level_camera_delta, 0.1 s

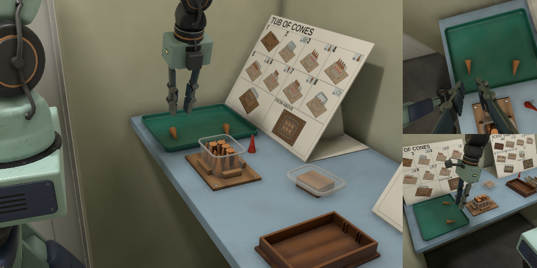R -50 366 958, -12 96 26, 90 0 43, 26. Camera 476, 0 42 91, 100 0 0

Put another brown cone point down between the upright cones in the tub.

R490510524486505493500
